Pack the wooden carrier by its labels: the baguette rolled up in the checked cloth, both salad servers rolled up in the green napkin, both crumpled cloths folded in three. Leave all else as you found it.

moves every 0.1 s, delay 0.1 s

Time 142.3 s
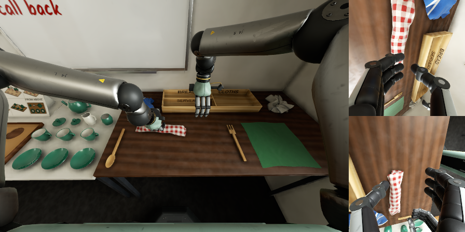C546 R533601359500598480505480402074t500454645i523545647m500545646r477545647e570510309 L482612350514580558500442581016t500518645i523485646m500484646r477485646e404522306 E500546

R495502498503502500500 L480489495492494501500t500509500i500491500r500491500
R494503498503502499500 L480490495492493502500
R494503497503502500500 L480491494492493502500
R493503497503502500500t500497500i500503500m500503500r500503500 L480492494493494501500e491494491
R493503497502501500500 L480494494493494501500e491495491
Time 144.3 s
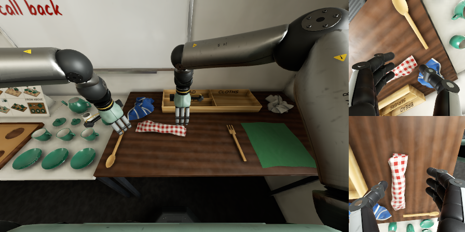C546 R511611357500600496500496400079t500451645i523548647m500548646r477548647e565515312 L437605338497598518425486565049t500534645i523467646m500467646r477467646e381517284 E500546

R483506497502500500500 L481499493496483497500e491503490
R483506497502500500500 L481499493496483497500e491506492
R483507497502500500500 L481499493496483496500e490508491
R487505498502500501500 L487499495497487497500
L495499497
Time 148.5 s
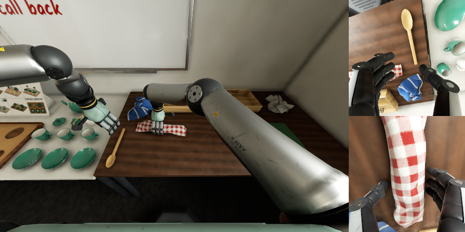C546 R479648369500600495489495401079t500451645i523548647m500548646r477548647e523547312 L425605335500600509406497534049t500534645i523467646m500467646r477467646e375520276 E500546

Rt500501500m500499500r500499500
hold
Rt500505500i500498500m500498500r500498500
Rt500502500i500499500
hold
Rt500505500i500497500m500496500r500497500
Rt500499500i500499500m500499500r500499500
Rt500503500i500498500m500497500r500498500
Rt500501500
Rt500501500m500499500
Rt500505500i500497500m500497500r500497500
Rt500501500i500499500m500498500r500498500
Rt500502500i500496500m500497500r500496500
Rt500503500i500498500r500498500
Rt500507499i500496500m500496500r500496500
Rt500503500i500498500m500497500
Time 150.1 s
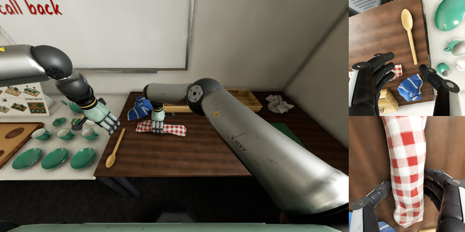C546 R479648369500600495489495401065t500458645i523542647m500541646r477541647e523547312 L425605335500600509406497534049t500534645i523467646m500467646r477467646e375519276 E500546

Rt500501500i500499500m500499500r500499500
Rt500504500i500497500m500497500r500497500
Rt500508499i500495500m500495500r500495500
Rt500511498i500493499m500494499r500494499
Rt500511498i500493499m500493499r500493499
Rt500510498i500493499m500493499r500493499
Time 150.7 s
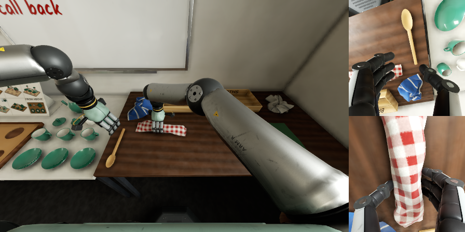C546 R479648369500600495489495401048t500468644i523536646m500534646r477535646e523547312 L425605335500600509406497534049t500534645i523467646m500467646r477467646e375519276 E500546

Rt500508499i500494500m500494500r500494500
Rt500507499i500494500m500494500r500494500
Rt500508499m500494500
R501499498i500494499m500493499
Rt500509498r500494499
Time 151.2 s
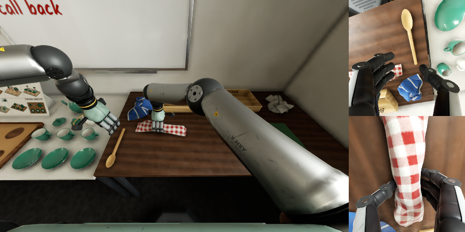C546 R479647369500600495489495401043t500471644i523532646m500531646r477531646e523547312 L425605335500600509406497534049t500534645i523467646m500467646r477467646e375519276 E500546

Ri500494499
Rt500510498
hold
hold
hold
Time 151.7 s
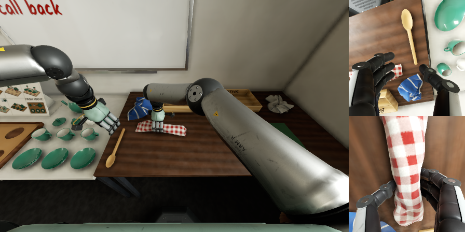C546 R479647369500600495489495401043t500470644i523531646m500531646r477530646e523547312 L425605335500600509406497534049t500534645i523467646m500467646r477467646e375520276 E500546

hold
hold
hold
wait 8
R502497499
R502494499
